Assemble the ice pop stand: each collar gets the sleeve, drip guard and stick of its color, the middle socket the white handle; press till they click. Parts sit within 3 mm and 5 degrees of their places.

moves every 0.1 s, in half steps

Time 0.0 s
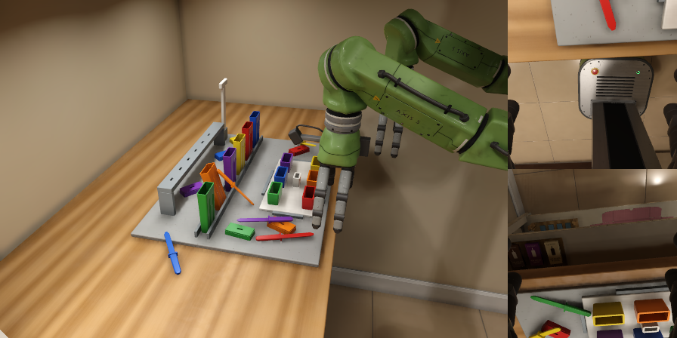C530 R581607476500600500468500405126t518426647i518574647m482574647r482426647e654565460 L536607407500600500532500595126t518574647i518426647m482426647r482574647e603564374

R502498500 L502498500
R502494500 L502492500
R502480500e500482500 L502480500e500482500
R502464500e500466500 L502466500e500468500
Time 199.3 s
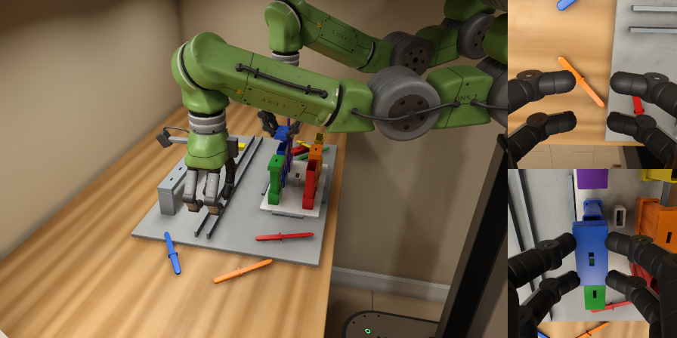C530 R516597468500600500597500476021t518481646i518518646m482518646r482481646e587559487 L481604400500600500525500597024t518520631i518480630m482480630r482520631e556556400

R502500502
hold
hold
hold
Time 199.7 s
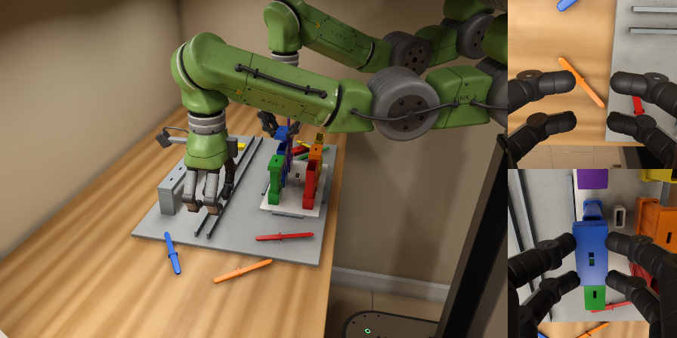C530 R516597468500600500597500476021t518481646i518518646m482518646r482481646e587559487 L481604400500600500525500597024t518520631i518480630m482480630r482520631e556556400

R504520501500502498500
R505540503500504498500
R502536502
R502522502
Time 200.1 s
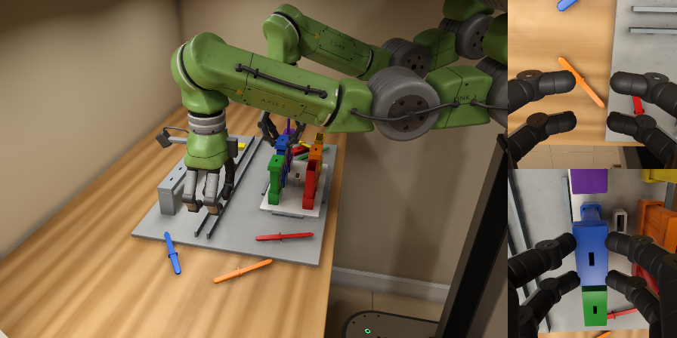C530 R516604468501600500597499474021t518481646i518518646m482518646r482481646e587563488 L480604400500600500525500597024t518520631i518480630m482480630r482520631e556556400

R504516501
R504518501
R504522501
R502526502e502508502 Le498502500
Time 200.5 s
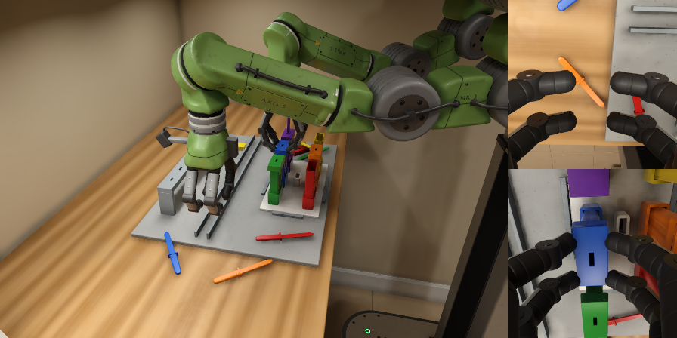C530 R516608468500600500597500474021t518481646i518518646m482518646r482482646e588566488 L481604400500600500525500597024t518520631i518480630m482480630r482520631e556556400

R502528502
R504534501
R504534501
R504530501499500496500
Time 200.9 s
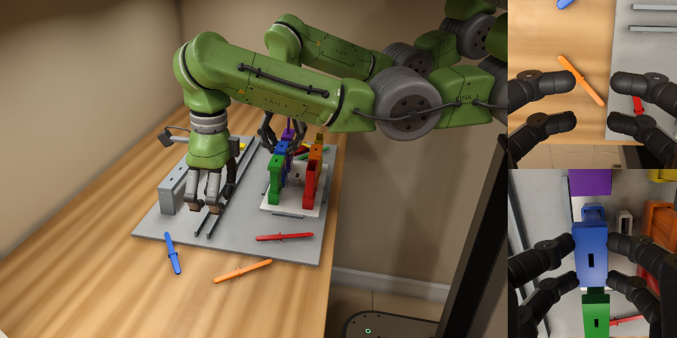C530 R516608468499600500597501474021t518480645i518518645m482518645r482481646e587566488 L481604400500600500525500597024t518520631i518480630m482480630r482520631e556557400

R505516503
R507502503
R504500501
hold
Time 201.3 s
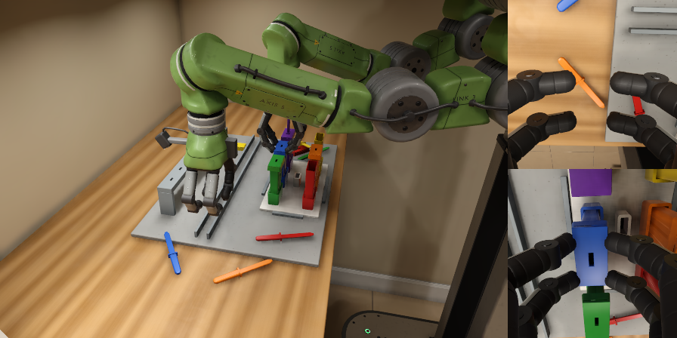C530 R516608468501600499597499474021t518480645i518517645m482518645r482481646e587565488 L480605400500600500525500597024t518520631i518480630m482480630r482520631e556557400

R506502501
hold
hold
hold
Rt500515495i500478491m500478491r500523491
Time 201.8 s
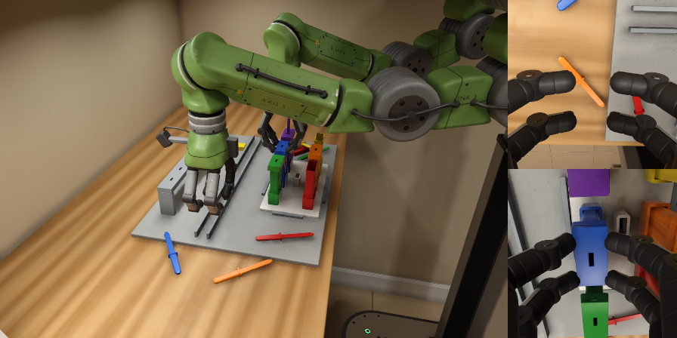C530 R516608468501600499597499474021t518480645i518517645m482518645r482481646e588565488 L481604400500600500525500597024t518520631i518480630m482480630r482520631e556557400

Rt500505499i500493498m500493498r500507498
R504500501t500499500i500501500m500501500r500499500
Rt500499500i500501500m500501500r500499500
Rt500498500i500501500m500501500r500499500
Rt500498500i500501500m500502500r500498500
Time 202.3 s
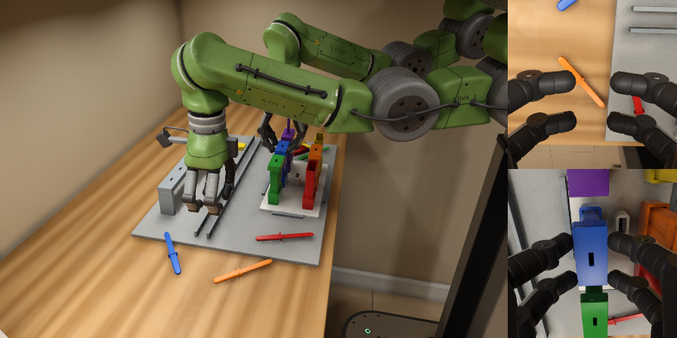C530 R516608468501600499597499474026t518478646i518520646m482521646r482479646e588565488 L481604400500600500525500597024t518520631i518480630m482480630r482520631e556557400

Rt500494500i500508500m500507500r500493500
Rt500488500i500516500m500514500r500486500
Rt500490500i500513500m500511500r500488500
Rr500493500
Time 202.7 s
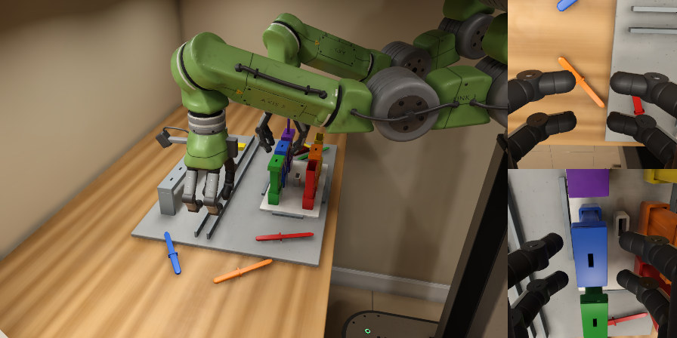C530 R516608468501600499597499474048t518468646i518532646m482531646r482468646e588565488 L481604400500600500525500597024t518520631i518480630m482480630r482520631e556557400

Ri500502500
hold
R502494502500498500500
R502468502500494500500
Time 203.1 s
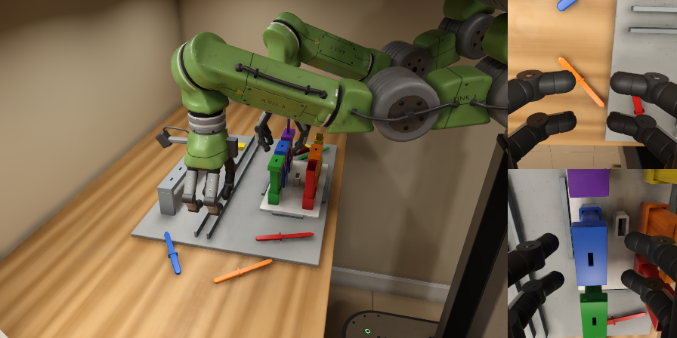C530 R516607468501600499597499475052t518466646i518534646m482533646r482466646e588565488 L481604400500600500525500597024t518520631i518480630m482480630r482520631e556557400

R500440502500486500500
R495414507500470500500
R485406517500456500500
R462432541500448500500
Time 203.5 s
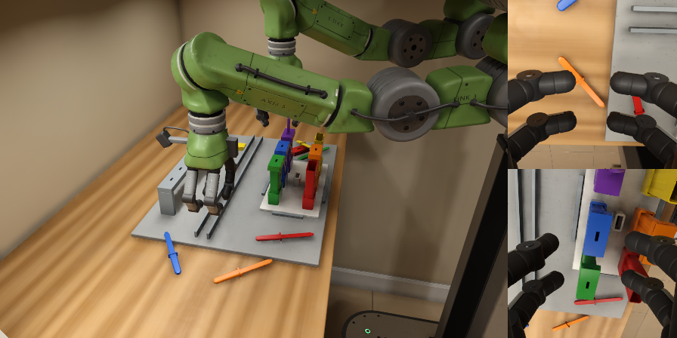C530 R513589471501600499600499501052t518466646i518534646m482533646r482466646e585552488 L481604400500600500525500597024t518520631i518480630m482480630r482520631e556557400

R441470566500442502500e448468513
R437508579500438502500e451494521
R444538584500436500500 Le500494500
R456556583500434502500
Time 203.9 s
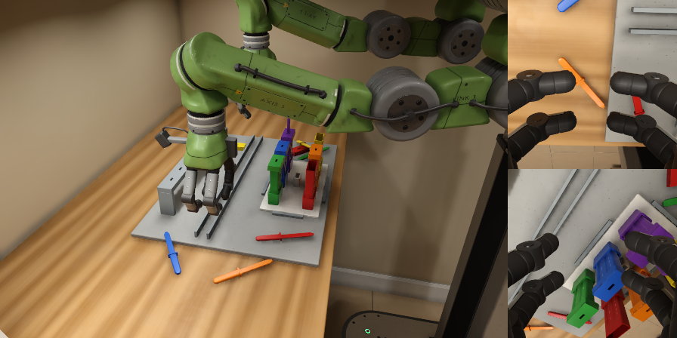C530 R500593488502600500589498546052t518466646i518534646m482533646r482466646e575548492 L480604400500600500525500597024t518520631i518480630m482480630r482520631e556556400

R466566581499434504500
R472570580499436504500
R470570580500436502500
R468572579500438502500
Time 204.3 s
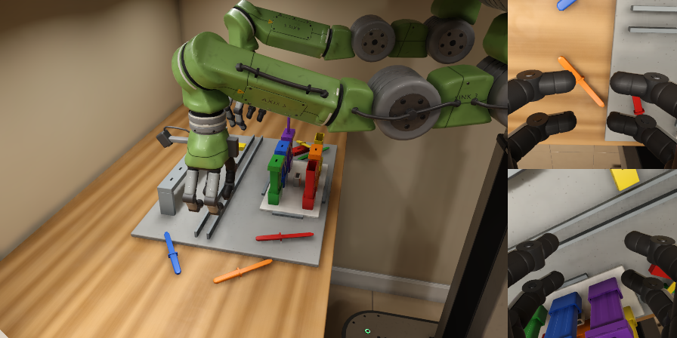C530 R493607505502600500557499582052t518466646i518534646m482533646r482466646e570552498 L481604400500600500525500597024t518520631i518480630m482480630r482520631e557556400

R467572577501444504500
R470568572501452504500
R476562560501460504500
R485554544500474502500
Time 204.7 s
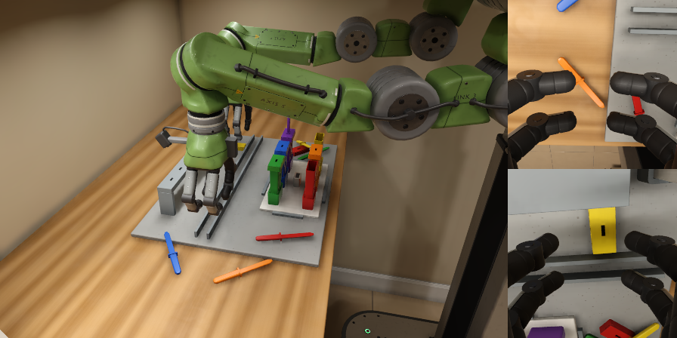C530 R486622519501600500527500596052t518466646i518534646m482533646r482466646e563554505 L480604400500600500525500597024t518520631i518480630m482480630r482520631e557556400

R491542526500486502500
R496522511
hold
R504500499500500502500
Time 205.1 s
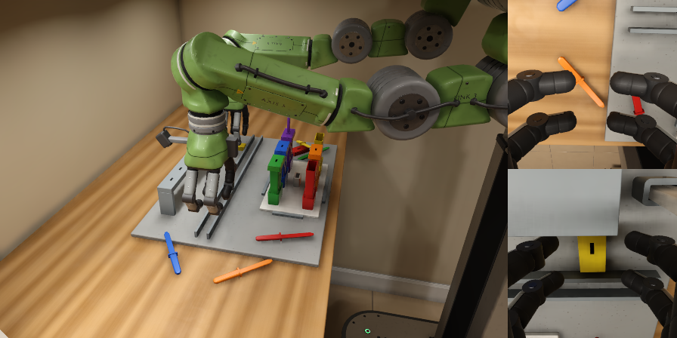C530 R485626522501600500523500597052t518466646i518534646m482533646r482466646e561555506 L481604400500600500525500597024t518520631i518480630m482480630r482520631e557556400

hold
R502502500t500503500i500497500m500497500r500503500
R500516500500500502500t500508500i500491500m500492500r500509500
R500530500t500511500i500488500m500489500r500512500
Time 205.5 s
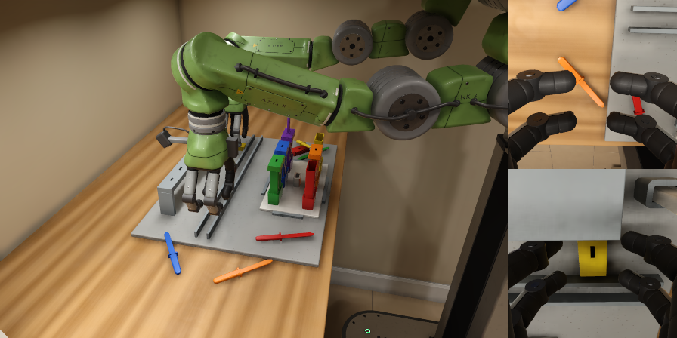C530 R485629522500600500523500597042t518471646i518529646m482529646r482471646e561556506 L481604400500600500525500597024t518520631i518480630m482480630r482520631e557556400

R502530500t500511500i500489500m500489500r500512500
R502524500t500511500i500489500m500489500r500511500
R504512499t500503500i500495499m500495499r500506499
Rt500510497i500485495m500485495r500515495
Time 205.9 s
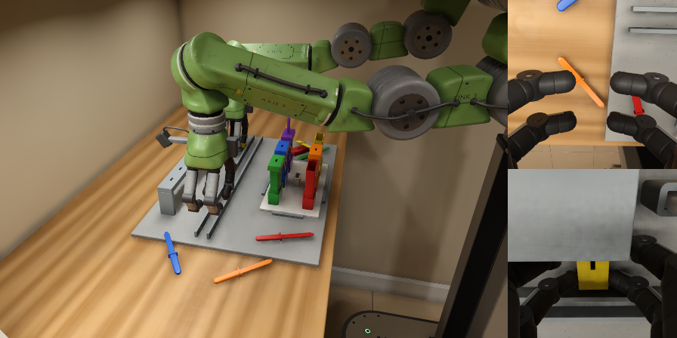C530 R485633522500600500523500597025t518480647i518521646m482521646r482480647e560557506 L481604400500600500525500597024t518520631i518480630m482480630r482520631e557556400

R504502501t500517492i500473488m500473488r500526488
Rt500521490i500469485m500469485r500531485
hold
Rm500471486
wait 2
L502496500
R502490500e498490500 L502486500
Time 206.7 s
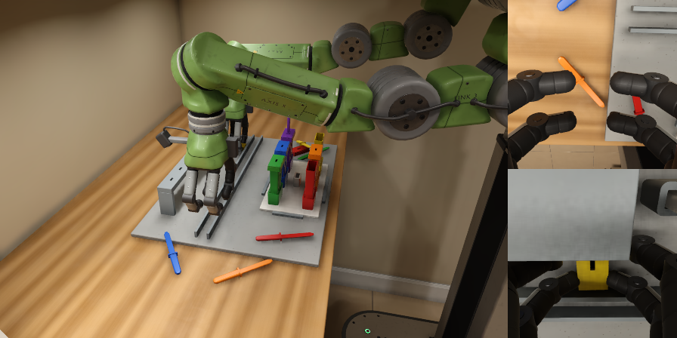C530 R485633522500600500523500597021t518481645i518519646m482519646r482481646e561558506 L481604400500600500525500597024t518520631i518480630m482480630r482520631e557556400

R502472500e498472500 L502470502e498472498
R502456502e498456500 L502458502e498458500
R504456501e498454500 L504456499e498456500
R504466499e496464501 L504466499e498464500
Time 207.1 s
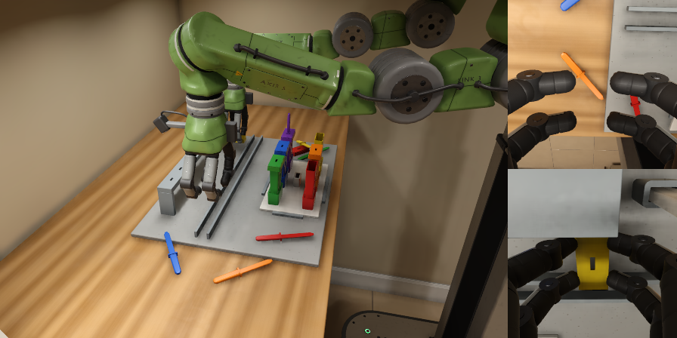C530 R485625522500600500523500597021t518482645i518519646m482519646r482481646e561550506 L480596400500600500525500597024t518520631i518480630m482480630r482520631e557548400

R504480499e496482501 L504480499
Re496494501 L502494500
hold
R500498500e496498501 Le496502501
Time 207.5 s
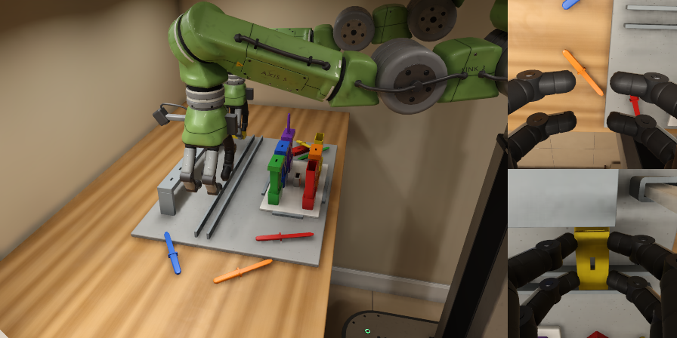C530 R485623522500600500523500597021t518482645i518519646m482519646r482481646e561548506 L481594400500600500525500597024t518520631i518480630m482480630r482520631e557545400

Re498500500
hold
hold
R506470499500506500500
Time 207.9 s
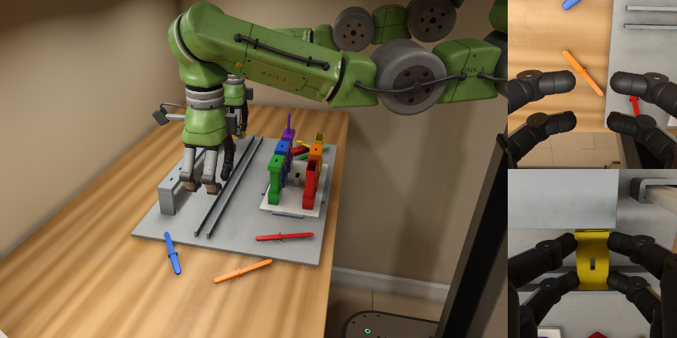C530 R485623522500600500523500597021t518482645i518519646m482519646r482481646e561548506 L481594400500600500525500597024t518520631i518480630m482480630r482520631e557546400

R512442497500514500500
R537428492500528500500
R564430484500542500500
R590446479500552500500
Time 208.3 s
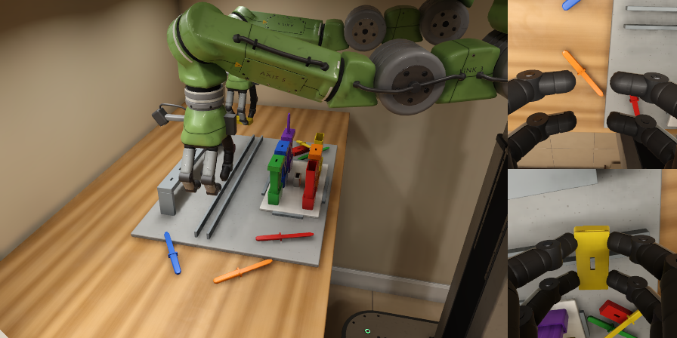C530 R492609520499600500542500591021t518482645i518519646m482519646r482481646e570547504 L480594400500600500525500597024t518520631i518480630m482480630r482520631e557546399

R603464476500558498500
R607476473500562498500
R605478473500564498500
R607478475497566497500e588520483
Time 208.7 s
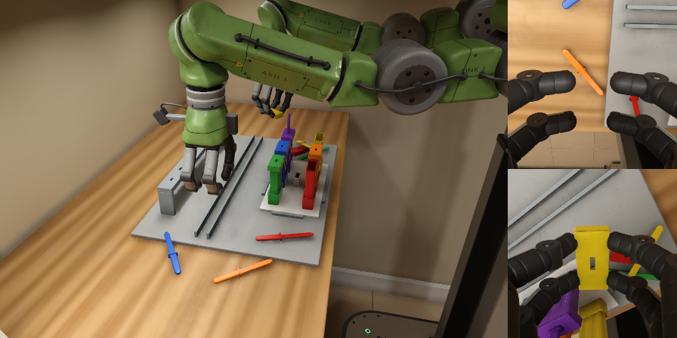C530 R515603514498600501577501564021t518482645i518519646m482519646r482481646e591551500 L481594400500600500525500597024t518520631i518480630m482480630r482520631e556546399

R607478473497566497500
R606478471499566496500
R601478466499564496500
R580482444499562496500
